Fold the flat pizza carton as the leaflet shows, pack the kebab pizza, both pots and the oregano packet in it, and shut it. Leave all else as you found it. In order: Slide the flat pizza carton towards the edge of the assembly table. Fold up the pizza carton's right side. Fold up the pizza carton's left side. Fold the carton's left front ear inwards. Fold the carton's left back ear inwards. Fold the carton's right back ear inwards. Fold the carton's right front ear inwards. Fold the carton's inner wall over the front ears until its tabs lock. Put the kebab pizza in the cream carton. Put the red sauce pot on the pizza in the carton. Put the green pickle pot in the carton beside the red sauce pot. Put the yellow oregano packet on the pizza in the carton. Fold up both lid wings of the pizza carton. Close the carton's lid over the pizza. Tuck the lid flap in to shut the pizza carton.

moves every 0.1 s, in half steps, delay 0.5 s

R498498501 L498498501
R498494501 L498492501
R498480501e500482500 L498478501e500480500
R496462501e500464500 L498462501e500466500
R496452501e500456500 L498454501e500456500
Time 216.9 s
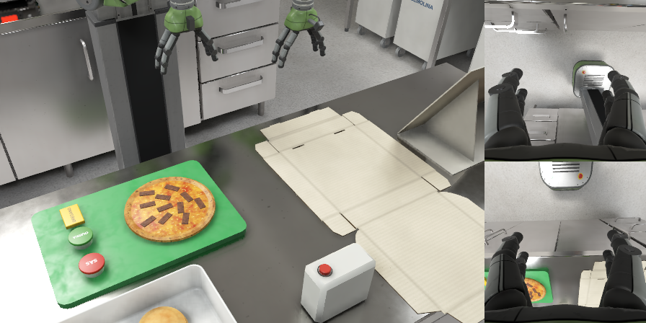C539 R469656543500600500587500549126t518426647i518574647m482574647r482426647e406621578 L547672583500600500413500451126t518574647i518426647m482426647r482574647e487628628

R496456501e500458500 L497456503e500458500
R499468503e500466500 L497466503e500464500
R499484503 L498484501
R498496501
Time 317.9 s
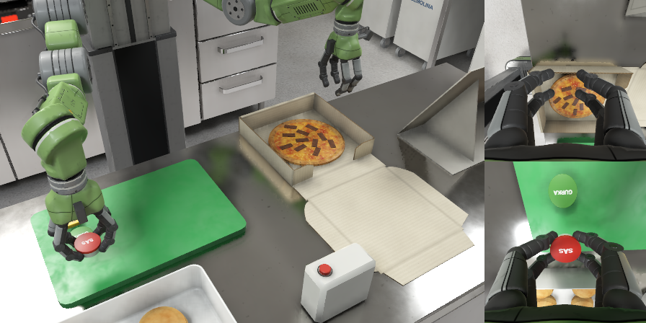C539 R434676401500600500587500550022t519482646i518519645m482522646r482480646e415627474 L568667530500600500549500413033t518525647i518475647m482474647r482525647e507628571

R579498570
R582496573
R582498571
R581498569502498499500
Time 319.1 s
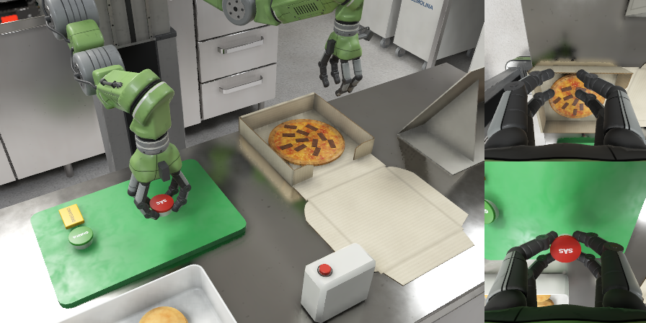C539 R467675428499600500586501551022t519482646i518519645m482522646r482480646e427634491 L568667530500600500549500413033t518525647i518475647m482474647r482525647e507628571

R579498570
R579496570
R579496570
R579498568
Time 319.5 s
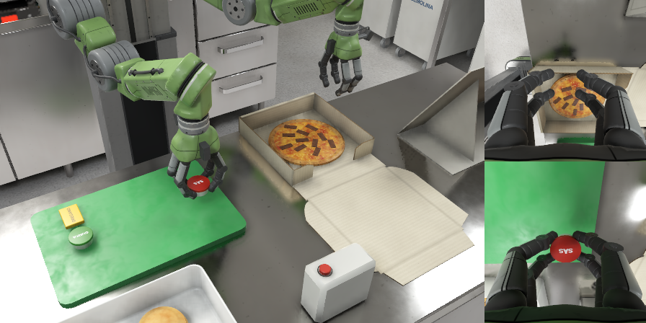C539 R485675443499600500586501551022t519482646i518519645m482522646r482480646e435635497 L568667530500600500549500413033t518525647i518475647m482474647r482525647e507628571

R579496568
R579496568 L496498501
R579496568499498498500
R577498569
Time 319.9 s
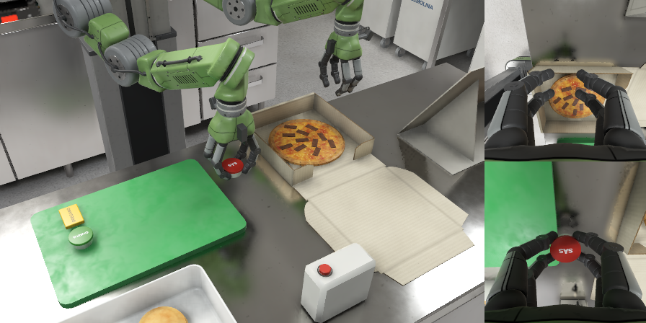C539 R504675459499600500586501551022t519482646i518519645m482522646r482480646e446633504 L568667530500600500549500413033t518525647i518475647m482474647r482525647e507628571

R577498569
R573500564
R558512552
R541530539
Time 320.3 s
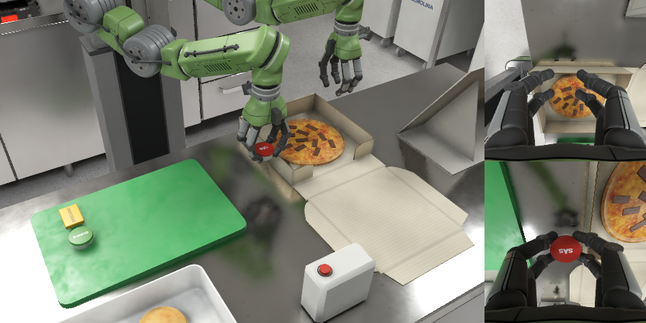C539 R520675472499600500586501551022t519482646i518519645m482522646r482480646e454630507 L568667530500600500549500413033t518525647i518475647m482474647r482525647e507628571

R522548522
R506556506
R497552499
R495538498t500505499i500493498m500490497r500509498
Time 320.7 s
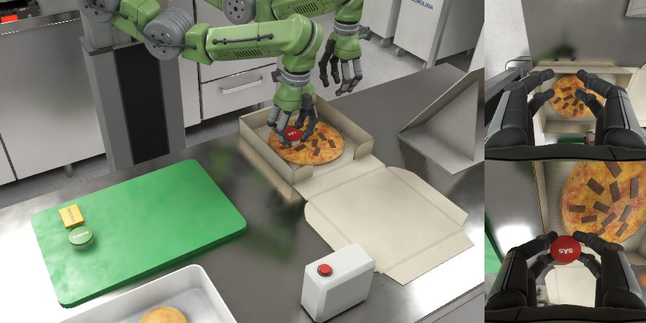C539 R537675486499600500586501551022t519482646i518519645m482522646r482480646e465622512 L568667530500600500549500413033t518525647i518475647m482474647r482525647e507628571

R496520499t500502499i500497499m500497499r500503499
Rt500499500i500501500m500501500r500499500
Rt500499500i500501500m500501500r500499500
Rt500498500i500502500m500502500r500499500
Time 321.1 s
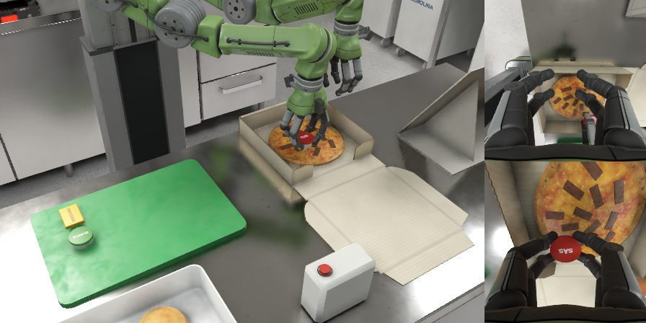C539 R543686491499600500586501551022t519482646i518519645m482522646r482480646e470616514 L568667530500600500549500413033t518525647i518475647m482474647r482525647e507628571

Rt500498500i500502500m500502500r500498500
Rt500493500i500506500m500506500r500494500
Rt500488500i500512500m500513500r500488500
Rt499488500i500512500m500515500r500489500
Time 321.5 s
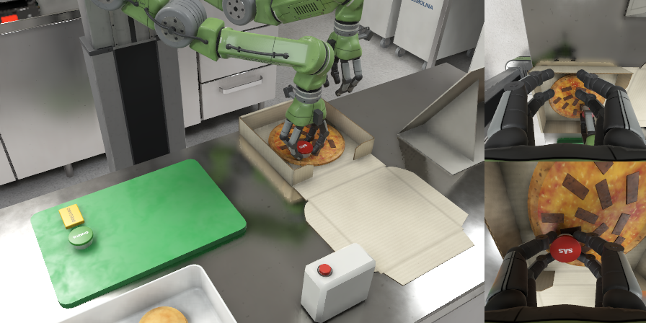C539 R543690491500600500586500551025t519480646i518521646m482523646r482478646e470616514 L568667530500600500549500413033t518525647i518475647m482474647r482525647e507628571

Ri500508501m500513500
R496498501m500509500
hold
R496490501i500502500m500497500
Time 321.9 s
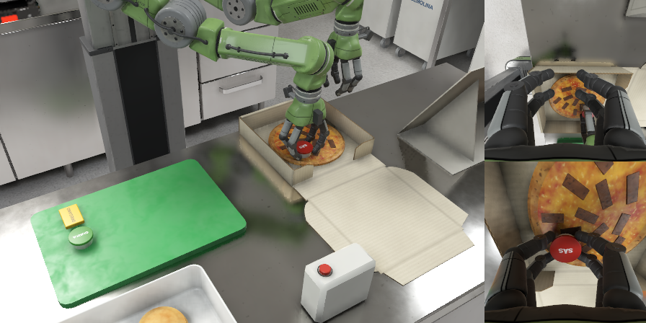C539 R543690491500600500586500551031t519477646i518524646m482526646r482475646e470616514 L568667530500600500549500413033t518525647i518475647m482474647r482525647e507628571

R494454500m500494500
R487416494t500499501
R459418478
R427446462m500498500
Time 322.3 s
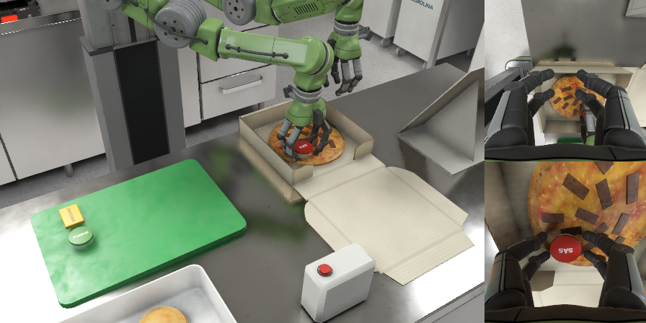C539 R543690491500600500586500551053t518465646i518535646m482541646r482465646e470616514 L568667530500600500549500413033t518525647i518475647m482474647r482525647e507628571

R408476449
R404490442
R401498441
R401500441
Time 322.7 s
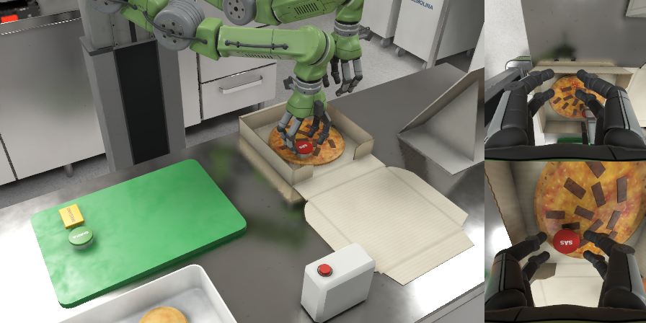C539 R543681491500600500586500551056t518464646i518536647m482538646r482465646e468618514 L569667530500600500549500413033t518525647i518475647m482474647r482525647e507628571

R402500443
R401500441501502502500
R401500441
R401500441
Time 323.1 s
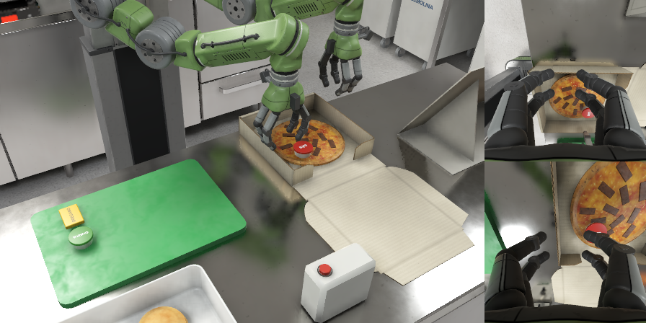C539 R524674479501600500586499551057t518464647i518536647m482536646r482465646e453632510 L568667530500600500549500413033t518525647i518475647m482474647r482525647e507628571

R401500441
R401500441
R401500441
R402498443
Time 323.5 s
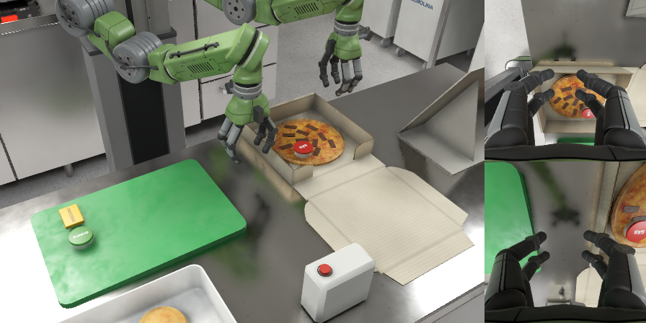C539 R506674469501600500586499551057t518464647i518536647m482536646r482465646e444636508 L568667530500600500549500413033t518525647i518475647m482474647r482525647e507628571

R402498443
R402500443
R402500443
R404500444
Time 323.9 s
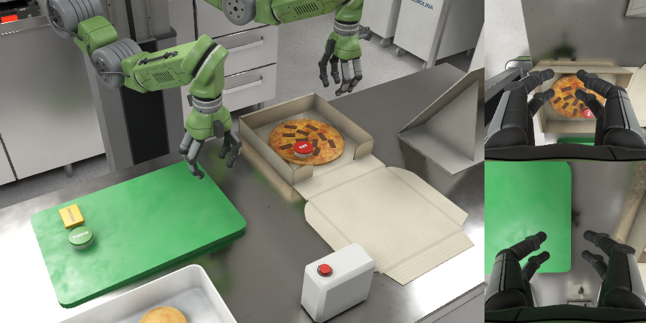C539 R484674455501600500586499551057t518464647i518536647m482536646r482465646e430638505 L568667530500600500549500413033t518525647i518475647m482474647r482525647e507628571

R404500444
R404500444
R404498442498502501500
R404498444
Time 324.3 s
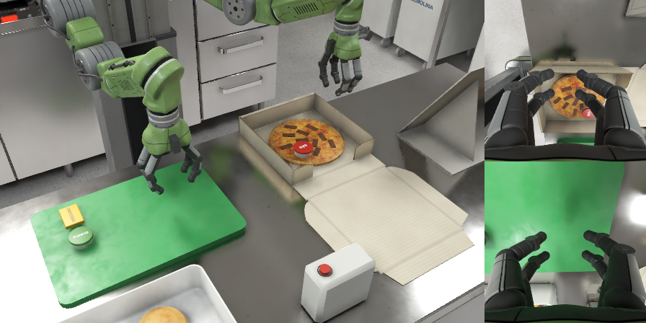C539 R463674442501600500586499551057t518464647i518536647m482536646r482465646e421638501 L568667530500600500549500413033t518525647i518475647m482474647r482525647e507628571

R404498444
R412498448
R445498468
R480498490
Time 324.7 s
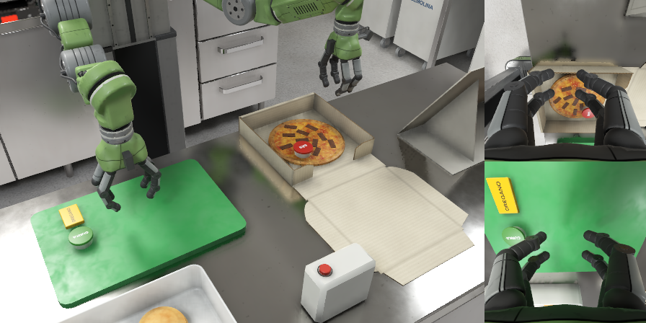C539 R443674430500600500586500551057t518464647i518536647m482536646r482465646e414637496 L568667530500600500549500413033t518525647i518475647m482474647r482525647e507628571

hold
hold
hold
Re499466504
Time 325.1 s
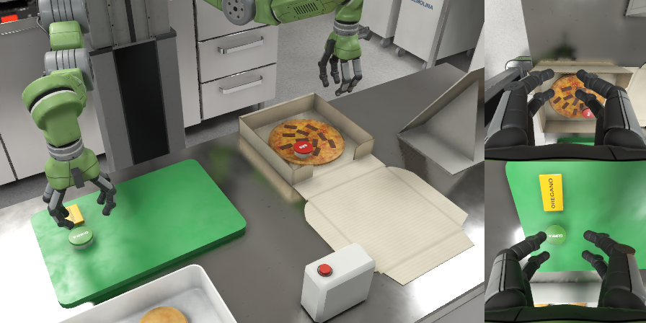C539 R426675419501600500587499550057t518464647i518536647m482536646r482465646e409636491 L568667530500600500549500413033t518525647i518475647m482474647r482525647e507628571

hold
hold
R498526501
R500552500
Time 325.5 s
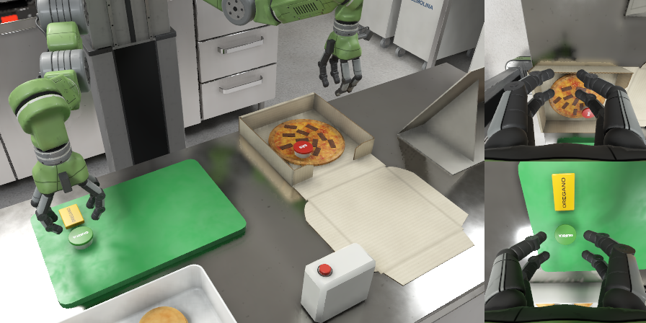C539 R423674418500600500587500550057t518464647i518536647m482536646r482465646e408635490 L568667530500600500549500413033t518525647i518475647m482474647r482525647e507628571

R501558502
R501550502500500500500
R499538503
R499528503
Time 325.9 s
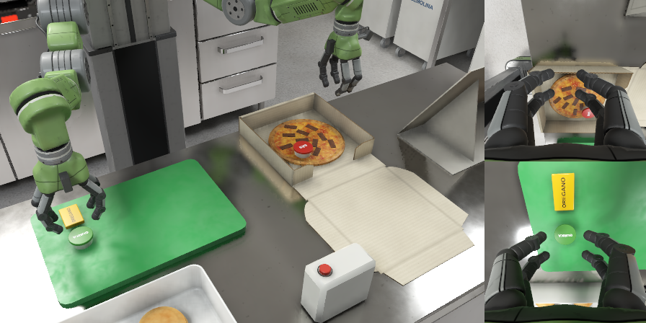C539 R423675418500600500587500550057t518464647i518536647m482536646r482465646e408637490 L568667530500600500549500413033t518525647i518475647m482474647r482525647e507628571

R499514503
hold
hold
Rt500503499i500497500m500497500r500502500
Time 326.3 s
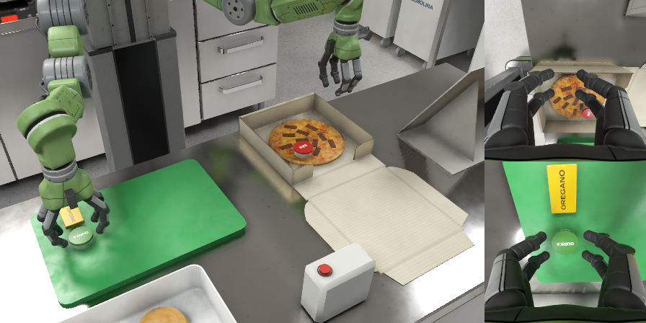C539 R424687418500600500587500550057t518464647i518536647m482536646r482465646e408641491 L568667530500600500549500413033t518525647i518475647m482474647r482525647e507628571

Rt500506499i500495500m500495500r500505500
Rt500505500i500495500
Rt500504500i500495500m500495500r500505500
Rt500504500i500495500m500495500r500504500
